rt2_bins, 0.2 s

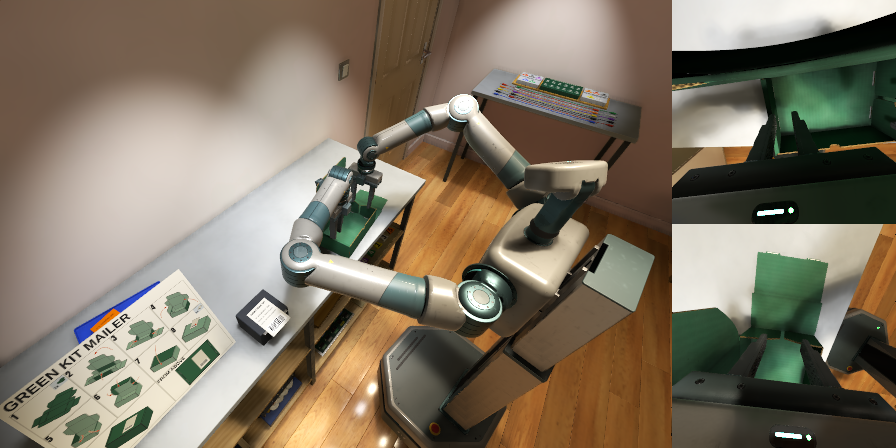R 648 -42 941, 1 1 -100, -97 -25 -1, 63. L 597 161 945, 1 2 -100, 26 -96 -2, 29. Base. Camera 53 751 1845, 46 -50 -73, -71 -71 4

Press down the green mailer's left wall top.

0 129 128 127 128 128 128 126 130 124 144 128 128 128 198 128 128 128
